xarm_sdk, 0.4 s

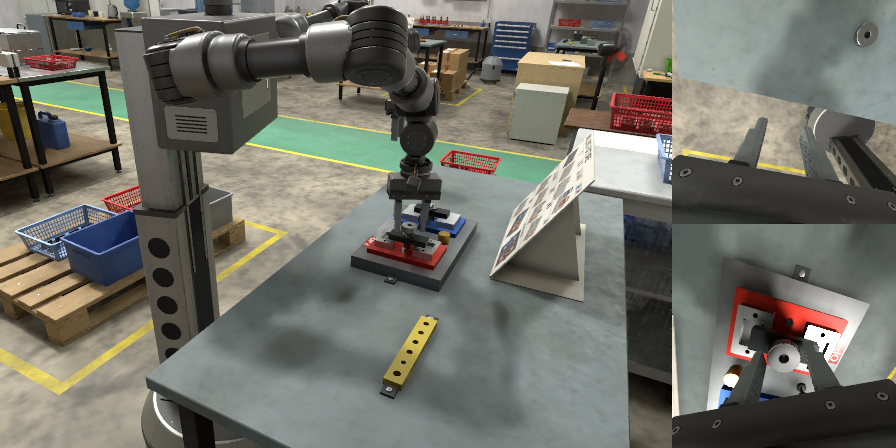R 524 -129 946, 0 0 -100, -98 -20 0, 46. L 459 431 1001, 0 0 -100, -31 -95 0, 40. Base. Camera 513 -1127 1422, -14 89 -44, 98 17 3
right.set_servo_cartesian([523.9, -128.6, 946.5, -179.9, 0.0, -78.3])
right.set_gripper_position(353)
left.set_servo_cartesian([459.0, 431.2, 1000.9, 179.9, -0.1, -18.1])
left.set_gripper_position(313)
base.move(0.0, 0.0, 0.0)

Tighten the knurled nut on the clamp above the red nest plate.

right.set_servo_cartesian([523.2, -129.0, 946.3, -180.0, -0.1, -28.2])
right.set_gripper_position(358)
left.set_servo_cartesian([459.0, 431.3, 1000.9, 180.0, -0.1, -18.1])
